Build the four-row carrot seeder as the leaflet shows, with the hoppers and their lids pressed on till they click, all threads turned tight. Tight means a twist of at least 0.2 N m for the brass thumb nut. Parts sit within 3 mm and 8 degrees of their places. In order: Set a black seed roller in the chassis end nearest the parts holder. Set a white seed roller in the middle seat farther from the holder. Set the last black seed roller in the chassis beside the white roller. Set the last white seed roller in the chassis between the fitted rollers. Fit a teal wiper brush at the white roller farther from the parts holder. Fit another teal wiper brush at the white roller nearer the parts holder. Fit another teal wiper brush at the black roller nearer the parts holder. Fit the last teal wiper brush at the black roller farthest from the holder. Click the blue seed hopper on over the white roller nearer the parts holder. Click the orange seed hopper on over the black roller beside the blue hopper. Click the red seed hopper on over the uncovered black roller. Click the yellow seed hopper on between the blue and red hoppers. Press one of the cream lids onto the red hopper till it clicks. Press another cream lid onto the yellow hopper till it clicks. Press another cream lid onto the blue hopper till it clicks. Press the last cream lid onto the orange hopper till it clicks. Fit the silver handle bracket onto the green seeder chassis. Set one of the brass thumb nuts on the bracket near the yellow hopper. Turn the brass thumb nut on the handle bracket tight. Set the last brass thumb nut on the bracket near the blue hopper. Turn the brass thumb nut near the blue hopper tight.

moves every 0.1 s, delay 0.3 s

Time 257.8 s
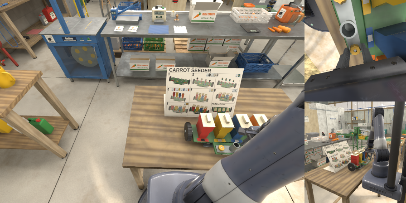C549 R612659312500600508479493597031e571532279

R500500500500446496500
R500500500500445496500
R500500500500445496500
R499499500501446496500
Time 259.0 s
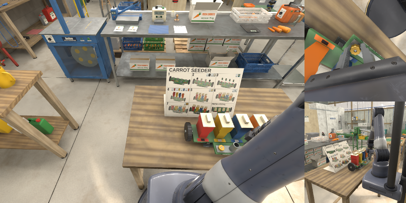C549 R612659312500600508458507409031e571532279

R500499500501492499488
R500500499500521502500
R500500500500544504500
R499500500500553504500
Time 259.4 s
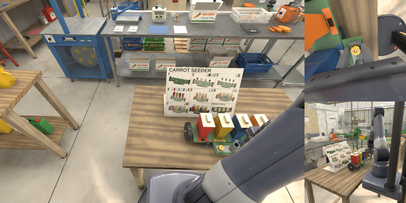C549 R612659312501600508505508400030e570532279

R499500501500556504500
R499500501500555504500
R500500501500555504500
R500500501501555504500
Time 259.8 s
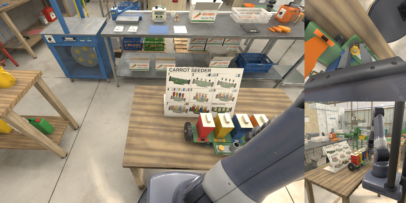C549 R612659312501600508436506423024e570532279

R500499501501554504500
R500499501500554504500
R500499501500554505500
R500499501501554505500
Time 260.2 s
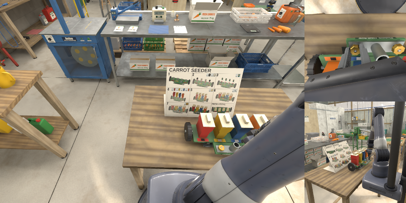C549 R612660312501600508400502496024e570532279

R500500501501555505500
R501500501501556505500
R501500501501555505500
R501500501502555505500
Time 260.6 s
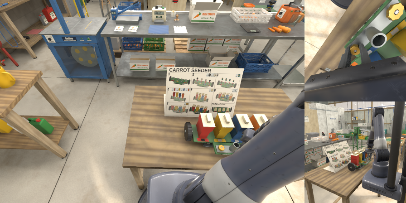C549 R612660312502600507430496571024e570532279

R501499501502550504500
R501499501501532502500
R501499500501508501510
R501499500501479499507
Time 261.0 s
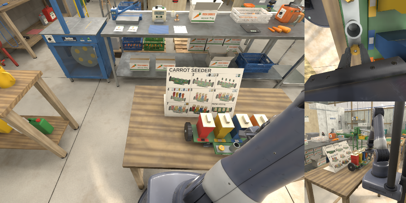C549 R612660312501600507503493600024e571532280

R500500500501456497500
R499500500501446496500
R500500500501446496500
R500499500500445496500
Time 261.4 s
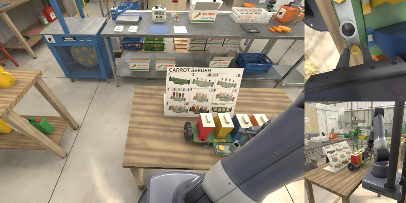C549 R612659312500600507478493597031e571532279

R500500500500445496500
R500500500500445496500
R500500500500445496500
R500499500500444496500
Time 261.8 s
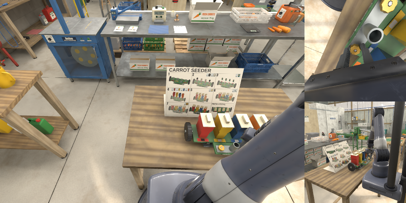C549 R612659312500600508413496550031e571532279

R500500500501445496500
R500500500501446496500
R499500499500446496500
R500499499500447495500
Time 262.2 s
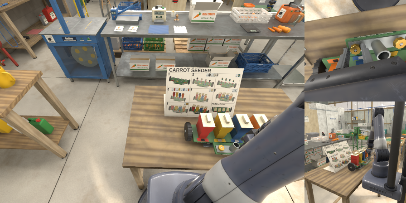C549 R612659312500600508405503469031e571532279

R500499500500446496500
R500500500500446496500
R500500500500450496500
R499500500500468497500
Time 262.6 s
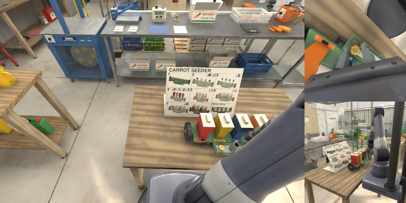C549 R612659312500600508459507409031e571532279

R500500500500489499500
hold
hold
R499499500500524502488
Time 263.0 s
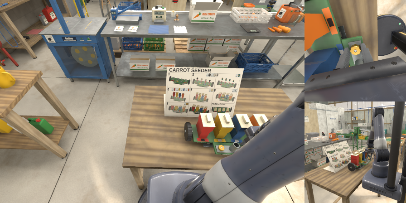C549 R612660312501600508507508401031e571532279

R499499500500547504500
R500500500500554504500
R500500500500555504500
R500500500500554504500
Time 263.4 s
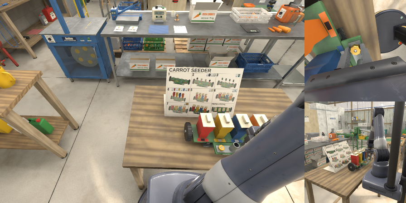C549 R612659312500600508473507404025e570532279

R500500500500556504500
R500500500500554503500
R500499501500554504500
R500499501501554505500
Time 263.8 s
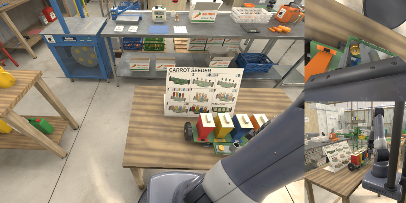C549 R612660312500600508410504456024e571532279

R500499501501555505500
R500500500500555505500
R500500500500554505500
R500500500501555505500
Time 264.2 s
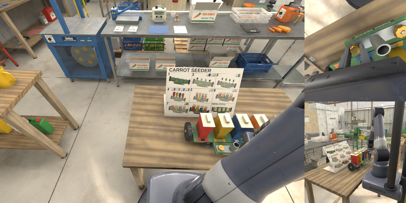C549 R612659312501600508407498537024e570532279

R500499501501554505500
R500499501501554505500
R500499501502551504500
R500499501502531502500
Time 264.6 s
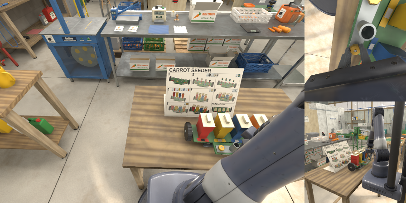C549 R612660312501600507464494593024e570532280

R500499500502507501510
R500499500501479499507
R500499500501456497500
R500500500501447496500
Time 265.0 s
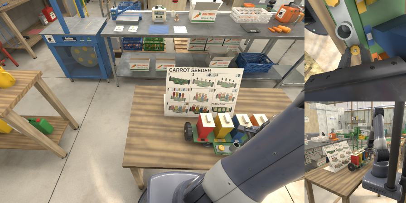C549 R612660312501600507511493599025e570532280

R500500500501446496500
R499500500500446496500
R499500500500446496500
R500500500500445496500
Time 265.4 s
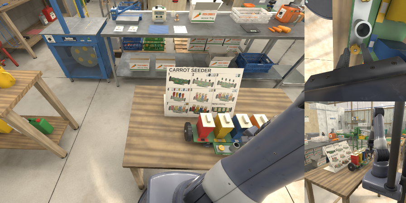C549 R612659312501600508440494580031e570532279

R500500500500445496500
R500500500500445496500
R500500500500445496500
R500499499500446496500
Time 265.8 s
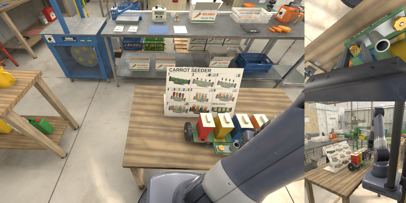C549 R612660312501600508401500511031e570532279

R500499499500445496500
R500500500500445496500
R500500500500444496500
R499500500500446496500
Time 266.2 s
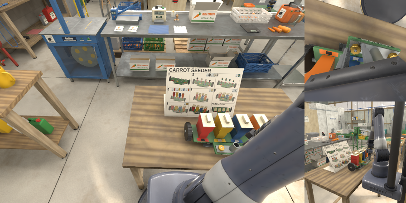C549 R612659312500600508425505434031e571532279

R499500500500449496500
R500500500501468497500
R500499500501493499488
R500499499500522502500
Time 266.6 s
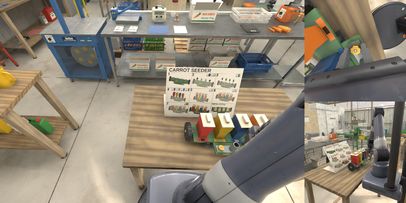C549 R612660312500600507497507400031e571532280

R500499500500544503500
R500500500500553504500
R500499501500554504500
R500499501500554504500
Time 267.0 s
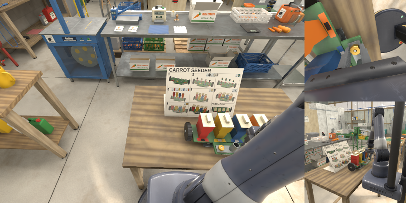C549 R612660312501600508472507404025e570532279

R500499501501555504500
R500500501501554504500
R500499501500554504500
R500499501500555504500
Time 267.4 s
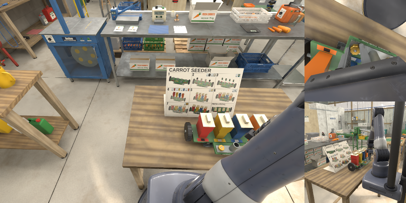C549 R612660312500600507410504456024e571532279

R500499501501555504500
R500499501501555505500
R500500501501554505500
R500500501501555505500
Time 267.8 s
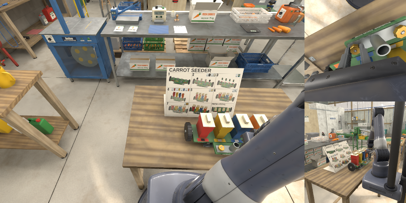C549 R612660312502600507407499537024e570532279

R500500501501554505500
R500500501501554505500
R500499501502550504500
R500499501502532503500
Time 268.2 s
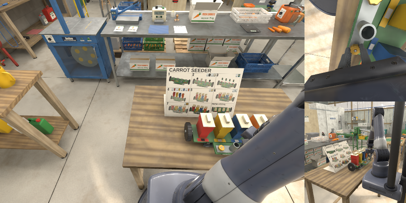C549 R612660312501600507465494594024e570532280

R500499501502507501510
R500499500501479499507
R500500500501456497500
R500500500501447496500
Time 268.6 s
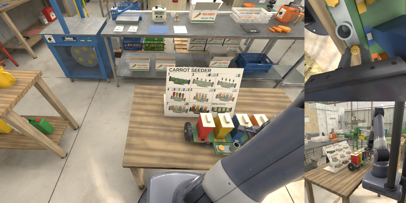C549 R612660312500600507511493599026e570532280

R500500500501445496500
R500500500501445496500
R500500500500444496500
R500499499500446496500
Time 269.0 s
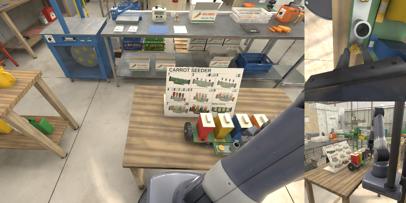C549 R612659312501600508442494581031e571532279

R499499500500445496500
R499500500500445496500
R500500500500445496500
R500500499500446496500
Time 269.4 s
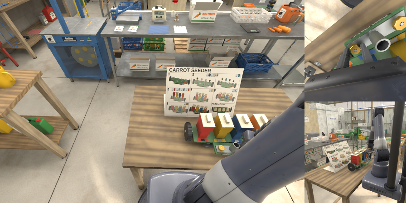C549 R612659312500600508401499511031e571532279

R500500499500445495500
R500500500501446496500
R500499500500445496500
R500499500500445496500
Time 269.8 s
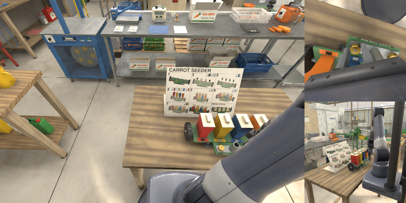C549 R612660312501600508425506434031e571532279

R499500500500449496500
R500500500500468497500
R500500500500488499500
hold
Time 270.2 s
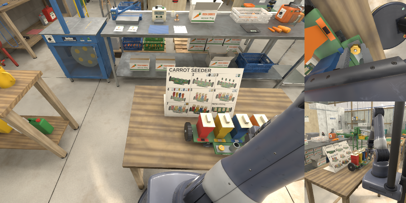C549 R612659312500600508496508400031e570532279

hold
R500499500500523502487
R500499500500545503500
R500500499500552504500
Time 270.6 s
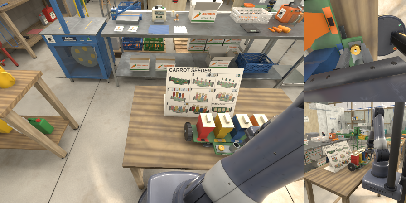C549 R612660312501600508507508401031e571532279

R500500501500552504500
R500500501500552504500
R500500501501552503493
R500500501501552503504
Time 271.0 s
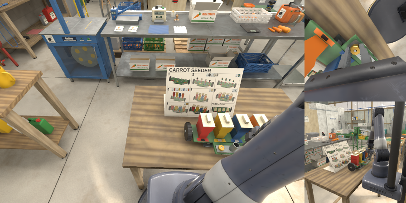C549 R612659312500600507439506421024e571532280

R500500501500553504500
R500500501500553504500
R500499501500548504500
R500499501501529503500
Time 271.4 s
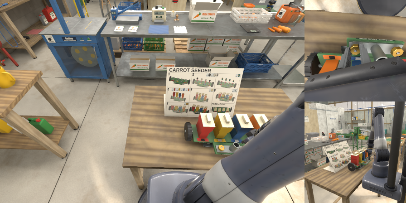C549 R612660312501600508401502489024e570532279

R500499501501511502500
hold
hold
R500500501500510501500
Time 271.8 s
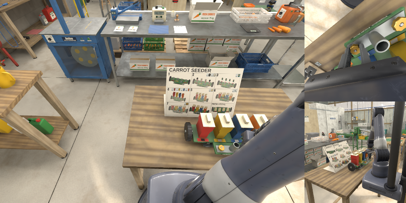C549 R612660312501600508406498533024e570532279

R500500501500517502510
R500500501501513501500
R500500500
hold
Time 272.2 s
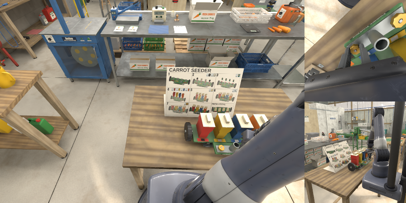C549 R612659312501600507410497545031e571532280

R500498499
R500491499
R500482500500500500525
R499473499499496500500
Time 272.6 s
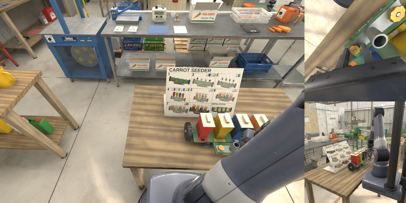C549 R612659312501600508413497548034e570532279

R499467498498491500500
R499463497498487500500
R500460496497484500500
R500459496497483500500
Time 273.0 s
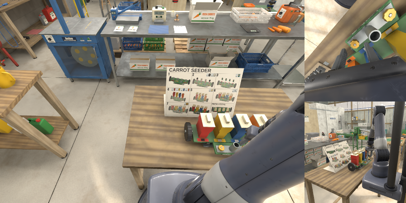C549 R612648312501600507410498543057e563529274

R500459496497483500500
R500462496497484500500
R500466497498486500500
R500479498498491500500
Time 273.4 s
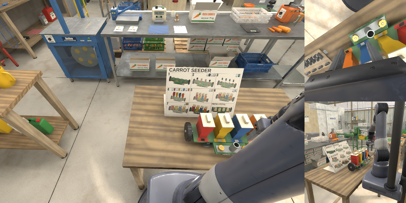C549 R612630310500600503402499519059e553526267

R500492499499495499500
hold
hold
hold
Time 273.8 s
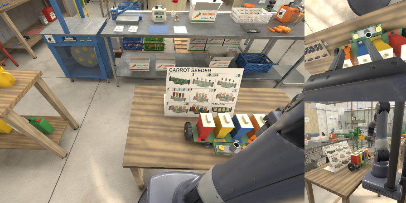C549 R612620309500600500400500503059e549525265

R500500500
hold
hold
hold
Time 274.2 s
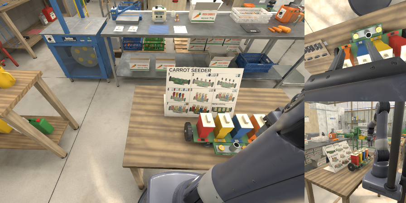C549 R612620309501600500400501503059e549525265

hold
hold
hold
hold
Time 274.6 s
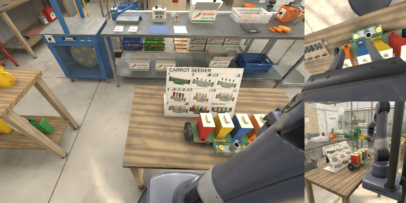C549 R612620309501600500400501503059e549525265

done
